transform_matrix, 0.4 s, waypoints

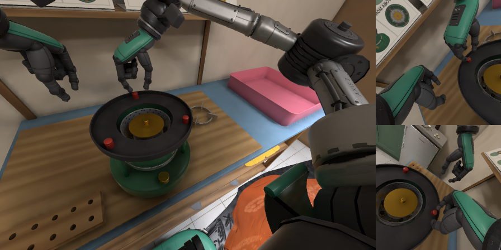R 511 -91 249, 0 -2 -100, 9 100 -2, 16, tips 15 25 124, 15 69 126, 6 43 74, -10 40 66, -22 40 59. L 499 58 276, 0 0 -100, -94 34 1, 17, tips 15 -25 124, 15 -69 126, 6 -43 74, -10 -40 66, -21 -39 60. Base. Head -29 37. Camera 142 -39 451, 60 -38 -70, -47 -88 8
right matrix: -0.996 0.091 0.001 0.511 0.091 0.996 -0.023 -0.091 -0.003 -0.023 -1.000 0.249; gripper: 0.016; thumb: 0.015 0.025 0.124; index: 0.015 0.069 0.126; middle: 0.006 0.043 0.074; ring: -0.010 0.040 0.066; little: -0.022 0.040 0.059
left matrix: -0.343 -0.940 -0.004 0.499 -0.940 0.342 0.003 0.058 -0.001 0.005 -1.000 0.276; gripper: 0.017; thumb: 0.015 -0.025 0.124; index: 0.015 -0.069 0.126; middle: 0.006 -0.043 0.074; ring: -0.010 -0.040 0.066; little: -0.021 -0.039 0.060
base: 0.000 0.000 0.000
head: -0.500 0.649

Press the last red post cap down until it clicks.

right matrix: -0.991 0.130 -0.006 0.510 0.130 0.991 -0.036 -0.102 0.001 -0.036 -0.999 0.233; gripper: 0.015; thumb: 0.014 0.025 0.124; index: 0.015 0.068 0.126; middle: 0.006 0.044 0.074; little: -0.021 0.040 0.059
left matrix: -0.340 -0.941 0.000 0.499 -0.941 0.340 0.002 0.057 -0.002 0.000 -1.000 0.276; thumb: 0.015 -0.024 0.124; index: 0.015 -0.069 0.125
base: 0.000 0.001 0.000
